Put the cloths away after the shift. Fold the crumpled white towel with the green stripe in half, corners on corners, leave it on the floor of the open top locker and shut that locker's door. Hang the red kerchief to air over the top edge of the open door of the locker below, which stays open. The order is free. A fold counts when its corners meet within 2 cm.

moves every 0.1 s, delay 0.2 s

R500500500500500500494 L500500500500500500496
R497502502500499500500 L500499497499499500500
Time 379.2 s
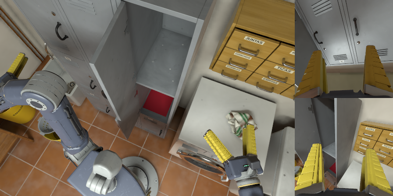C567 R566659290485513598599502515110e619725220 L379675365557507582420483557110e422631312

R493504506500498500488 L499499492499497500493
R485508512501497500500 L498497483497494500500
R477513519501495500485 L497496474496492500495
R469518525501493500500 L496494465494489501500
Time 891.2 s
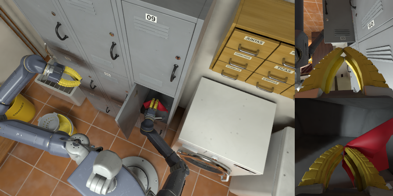C567 R512832388528518594495598483000e549830264 L406732374581557487516500599000e308723315

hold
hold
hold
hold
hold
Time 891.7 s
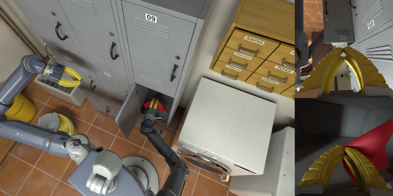C567 R512832388528518594495598483000e549830264 L406732374581557487516500599000e308723315

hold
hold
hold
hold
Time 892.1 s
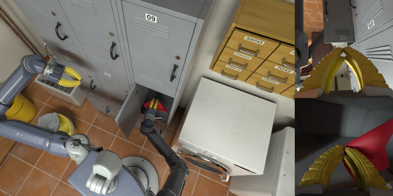C567 R512832388528518594495598483000e549830264 L406732374581557487516500599000e308723315

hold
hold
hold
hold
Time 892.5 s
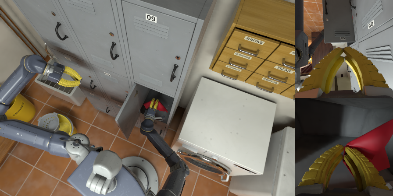C567 R512832388528518594495598483000e549830264 L406732374581557487516500599000e308723315

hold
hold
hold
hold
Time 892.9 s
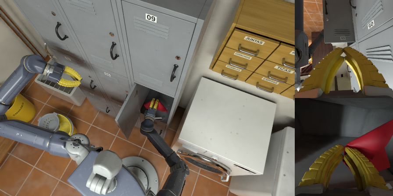C567 R512832388528518594495598483000e549830264 L406732374581557487516500599000e308723315

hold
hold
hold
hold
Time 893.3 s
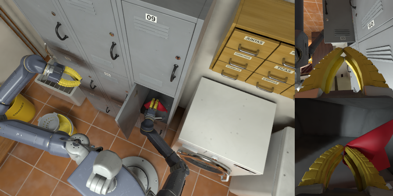C567 R512832388528518594495598483000e549830264 L406732374581557487516500599000e308723315

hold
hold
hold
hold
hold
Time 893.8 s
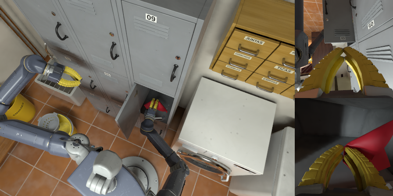C567 R512832388528518594495598483000e549830264 L406732374581557487516500599000e308723315

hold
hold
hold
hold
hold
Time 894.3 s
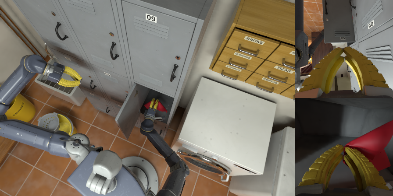C567 R512832388528518594495598483000e549830264 L406732374581557487516500599000e308723315

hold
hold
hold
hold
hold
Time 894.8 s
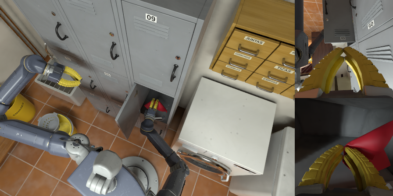C567 R512832388528518594495598483000e549830264 L406732374581557487516500599000e308723315

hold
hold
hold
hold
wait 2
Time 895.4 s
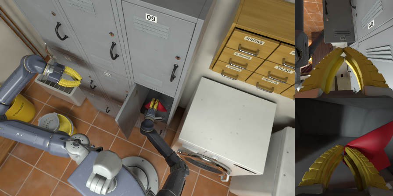C567 R512832388528518594495598483000e549830264 L406732374581557487516500599000e308723315

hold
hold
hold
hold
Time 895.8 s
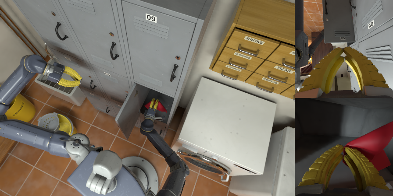C567 R512832388528518594495598483000e549830264 L406732374581557487516500599000e308723315

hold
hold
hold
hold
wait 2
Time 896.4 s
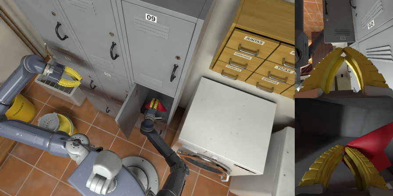C567 R512832388528518594495598483000e549830264 L406732374581557487516500599000e308723315

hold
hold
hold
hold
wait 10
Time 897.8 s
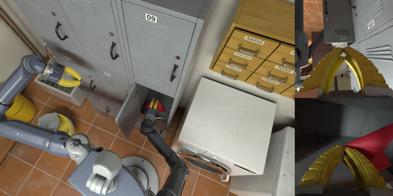C567 R512832388528518594495598483000e549830264 L406732374581557487516500599000e308723315

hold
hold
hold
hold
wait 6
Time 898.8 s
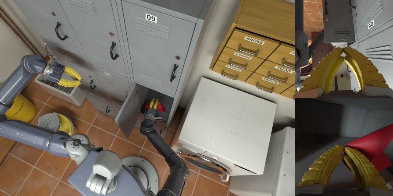C567 R512832388528518594495598483000e549830264 L406732374581557487516500599000e308723315

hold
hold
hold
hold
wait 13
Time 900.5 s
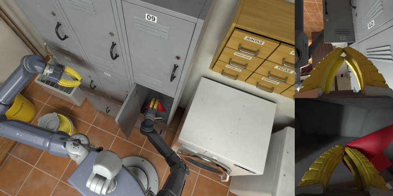C567 R512832388528518594495598483000e549830264 L406732374581557487516500599000e308723315

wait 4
R498498496500499500500
R496495491500498500500
R493492485500496500500
R490489480500495500500
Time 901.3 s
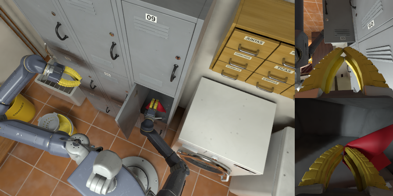C567 R512831387527518595495598483000e549830264 L405732374581557487516500599000e308723315

R488485473500493500500
R485480467500491500500e519499484
R484475464501490500500e523495485
R483470464501488500500
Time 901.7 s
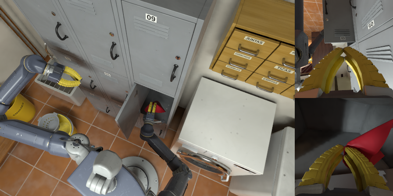C567 R506825375517518597497598482000e555831257 L405732374581557487516500599000e308724315

R484464467500487500500
R486460471500487500500
R488455477500487500500e528479507
R490451481500486500500e531472514
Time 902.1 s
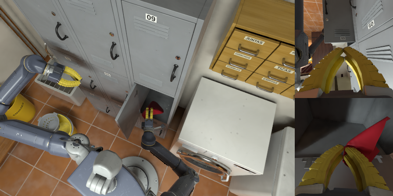C567 R499810361500518598500598482000e565827254 L406732374581557487516500599000e308724315

R492448484500486500500e532466519
R493446486500486500500e532461522
R493445487500485500500e532455524
R493445488500485500500e532450524
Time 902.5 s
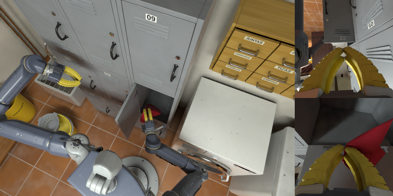C567 R496789354480518596503598483000e578814261 L405732374581557487516500599000e308723315

R493445488500486500500e530446523
R492445488500487500500e528442522
R492445489500487500500
R491445490500488500500
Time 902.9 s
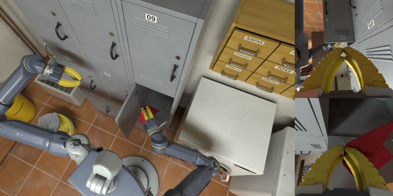C567 R493766348462518591507598484000e590792270 L406732374581557487516500599000e308723315

R491445491500490500500
R490445491500491501500
R489445492500491501500
R489445493501492500500
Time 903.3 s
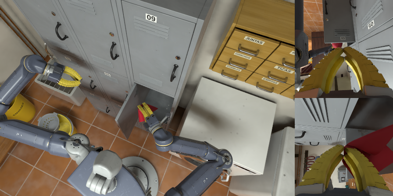C567 R489743344448518584509598485000e597765278 L405732374581557487516500599000e308723315

R489445494501492500500
R489446494500492500500
R487448496500492500500e498450504
R483451498500492500500e493457506
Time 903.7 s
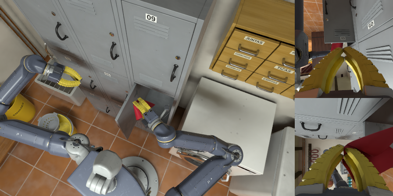C567 R484720341439518577511598486000e599740280 L406732374581557487516500599000e308723315

R478456502500491501500
R474460506501491501500
R470466512501491500500
R465473516500490500500
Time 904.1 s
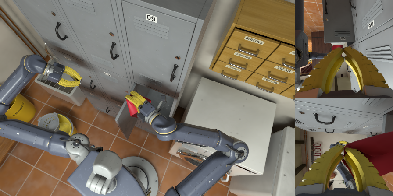C567 R475701342430518569512598487000e595723284 L406732374581557487516500599000e308723315

R462481520500490501500e469492529
R461488523500491501500e467499531
R462494525501493500500e466502530
R464498525501494500500
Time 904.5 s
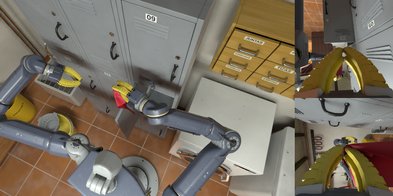C567 R460692350421518559514598489000e582717296 L406732374581557487516500599000e308723315

R468504523500495501500
R473509521500496501500
R479515518500497500500
R484520515500498500500
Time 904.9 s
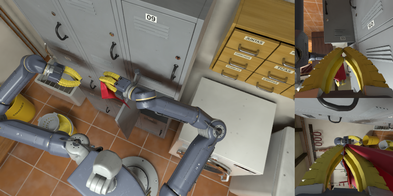C567 R446693360416518552515598490000e570719306 L406732374581557487516500599000e308723315

R490525511501498500500
R494529508
R499533505500499501500
R502535503e502535501
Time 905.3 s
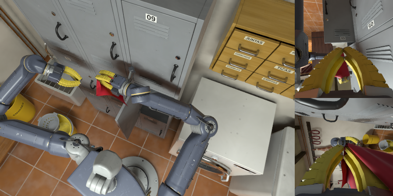C567 R441703366415518550515598491000e566727310 L406732374581557487516500599000e308723315

R504537502e503535499
R503537501e503533498
R503534501e503530497
R503530501500499499500e503526497
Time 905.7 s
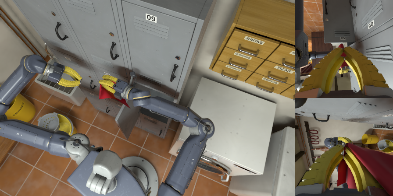C567 R442718367415517549515599491000e567742310 L405732374581557487516500599000e308723315

R502525501e502520497
R502520501
R501515501
R501509501
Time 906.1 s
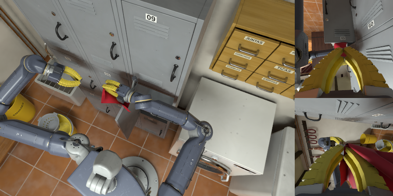C567 R443729367414517548515598491000e568752309 L405732374581557487516500599000e308723315

R500505500
hold
hold
hold
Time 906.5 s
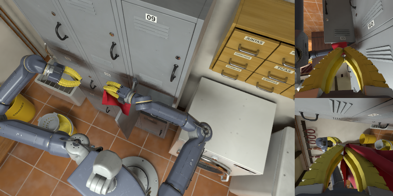C567 R443732367414518548515598492000e568754308 L406732374581557487516500599000e308723315

hold
hold
hold
hold
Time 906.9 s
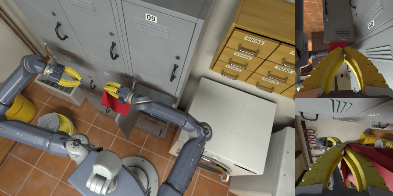C567 R443732367414518548515598491000e568753308 L406732374581557487516500599000e308723315

hold
hold
hold
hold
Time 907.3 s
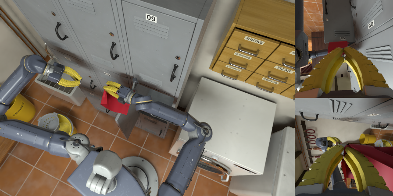C567 R443732367414518548515598491000e568753308 L406732374581557487516500599000e308723315

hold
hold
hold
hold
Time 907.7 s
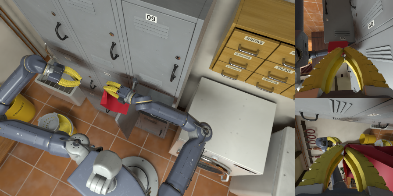C567 R443732367414518548515598491000e568753308 L406732374581557487516500599000e308723315

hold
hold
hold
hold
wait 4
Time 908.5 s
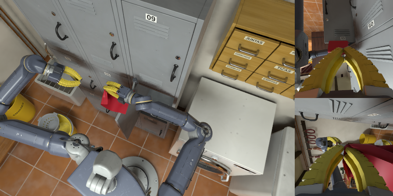C567 R443732367414518548515598491000e568753308 L406732374581557487516500599000e308723315

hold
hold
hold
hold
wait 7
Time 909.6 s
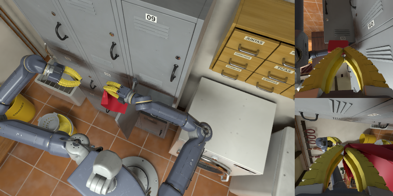C567 R443732367414518548515598491000e568753308 L406732374581557487516500599000e308723315

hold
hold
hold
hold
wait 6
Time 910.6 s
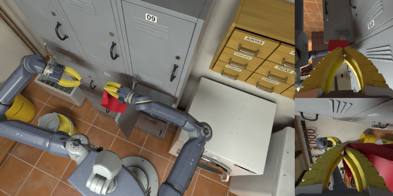C567 R443732367414518548515598491000e568753308 L406732374581557487516500599000e308723315

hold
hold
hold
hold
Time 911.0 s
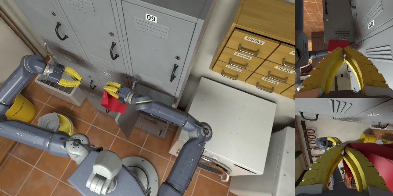C567 R443732367414518548515598491000e568753308 L406732374581557487516500599000e308723315

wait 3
R499500500
R497499501
R494499502
R492499503
R490499504
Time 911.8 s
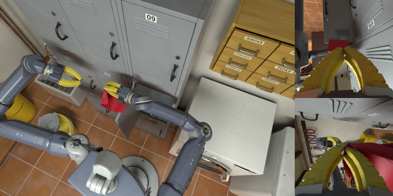C567 R442732367414518548515598491000e567753309 L406732374581557487516500599000e308723315

R489499505
R488499505
R488499504
R488499504
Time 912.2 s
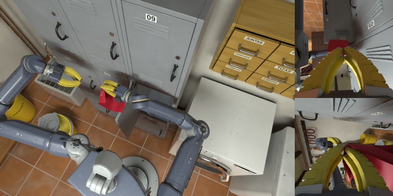C567 R438731369414518548515598491000e563752312 L405732374581557487516500599000e308723315

R488499505
R489499504
R491499503
R494500503
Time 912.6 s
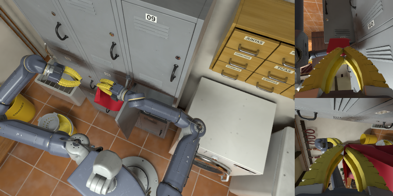C567 R433731371414518548515598491000e558752314 L406732374581557487516500599000e308723315

R496500502
R498500501
hold
hold
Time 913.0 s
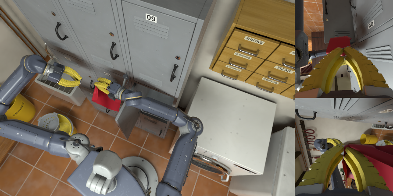C567 R430731372414518548515598491000e556752315 L405732374581557487516500599000e308723315

hold
hold
hold
hold
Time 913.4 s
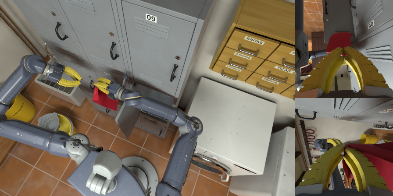C567 R430731372414518548515598491000e556752315 L405732374581557487516500599000e308723315

hold
hold
hold
hold
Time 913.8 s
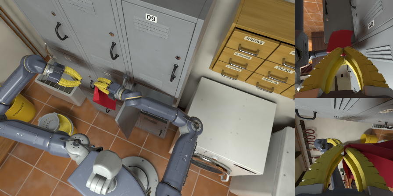C567 R430731372414518548515598491000e556752315 L405732374581557487516500599000e308723315

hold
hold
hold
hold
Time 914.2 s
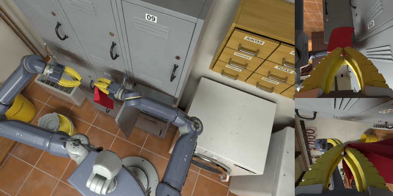C567 R430731372414518548515598491000e556752315 L405732374581557487516500599000e308723315

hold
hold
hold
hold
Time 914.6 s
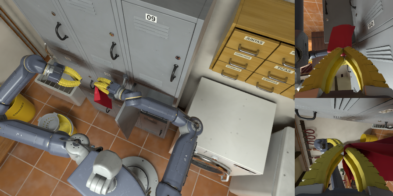C567 R430731372414518548515598491000e556752315 L405732374581557487516500599000e308723315

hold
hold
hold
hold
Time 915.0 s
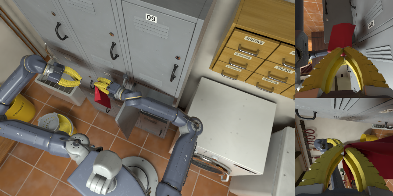C567 R430731372414518548515598491000e556752315 L405732374581557487516500599000e308723315

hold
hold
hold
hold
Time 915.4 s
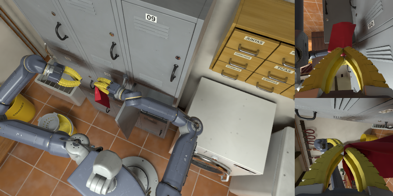C567 R430731372414518548515598491000e556752315 L405732374581557487516500599000e308723315

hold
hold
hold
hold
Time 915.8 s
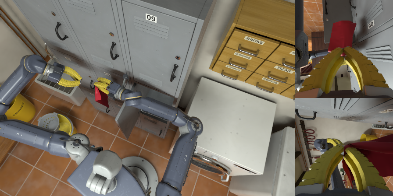C567 R430731372414518548515598491000e556752315 L405732374581557487516500599000e308723315

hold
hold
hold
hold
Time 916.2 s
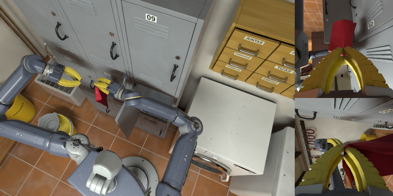C567 R430731372414518548515598491000e556752315 L405732374581557487516500599000e308723315

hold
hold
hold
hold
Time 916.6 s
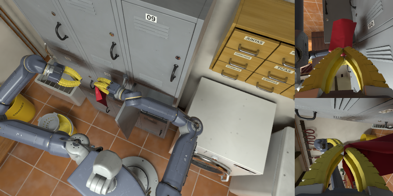C567 R430731372414518548515598491000e556752315 L405732374581557487516500599000e308723315

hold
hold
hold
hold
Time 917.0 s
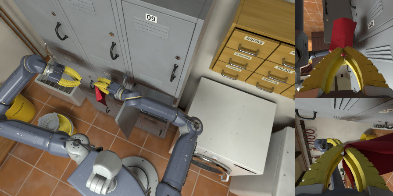C567 R430731372414518548515598491000e556752315 L405732374581557487516500599000e308723315

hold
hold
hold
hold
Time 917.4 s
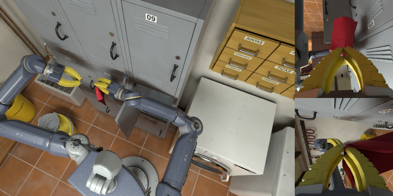C567 R430731372414518548515598491000e556752315 L405732374581557487516500599000e308723315

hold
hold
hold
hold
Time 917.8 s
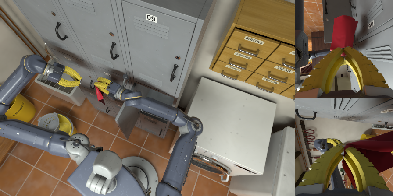C567 R430731372414518548515598491000e556752315 L405732374581557487516500599000e308723315

R502500499
R505500497
R511501495
R515501494e513505493
